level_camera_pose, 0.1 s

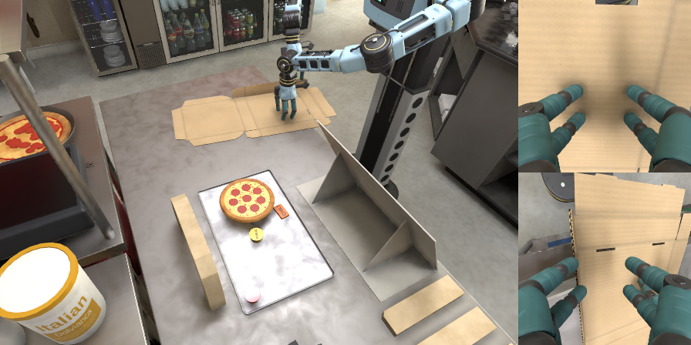R 156 732 1241, 10 93 -36, 27 -38 -89, 50, tips 19 -36 132, 19 30 131, -19 30 131, -19 -30 131. L 108 793 1071, 0 100 0, 27 0 -96, 47, tips 19 31 131, 19 -31 131, -19 -31 131, -19 31 131. Base. Camera 811, 0 73 68, 100 0 0
R539683560510593464527462411050t500500500i500500500m500500500r500500500 L527698518500600500527500404047t500500500i500500500m500500500r500500500 B500500500

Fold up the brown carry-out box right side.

R548682572505598482528482406047t500504499i500501500m500501500r500497500 L527700518500600500528500404046t500499500i500499501m500497501r500497501
